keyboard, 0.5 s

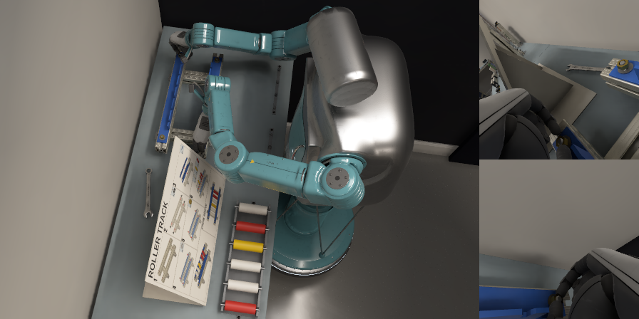R -143 1506 1096, 0 100 -1, -70 0 72, 1, tips 18 35 106, 19 58 108, 7 45 63. L -58 1504 747, 0 100 0, 31 0 95, 8, tips 18 -30 106, 18 -64 108, 6 -44 74. Base. Camera 2365, 4 91 42, 100 -4 0

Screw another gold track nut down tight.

R> a1 w1 q5 z4 thumb -1 -10 4 index -1 9 4 L> e2 x8 thumb 0 -5 1 index 1 8 -1
